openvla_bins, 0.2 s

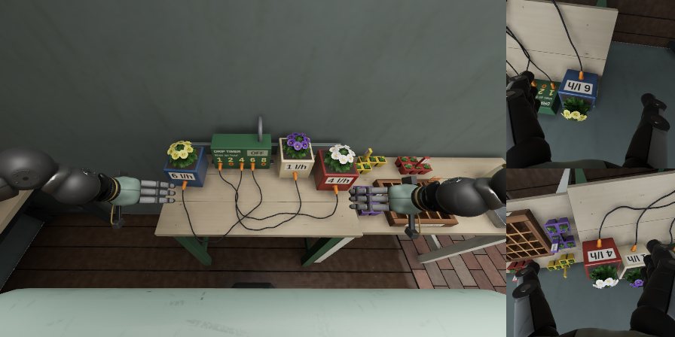R 393 101 614, -8 19 98, -100 -7 -6, 126, tips 0 -88 137, 23 86 139, 0 86 139, -23 86 139. L -343 83 630, 8 20 98, -100 4 7, 126, tips 0 87 137, 23 -86 139, 0 -86 139, -23 -86 139. Base. Head 0 54. Camera 1608, 0 -58 -81

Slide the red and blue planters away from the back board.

128 128 127 128 128 128 255 128 128 128 128 128 128 128 128 128 128 128 128 128 128 127 128 128 128 255 128 128 128 128 128 128 128 128 128 128 128 128 128 128 128 128 128
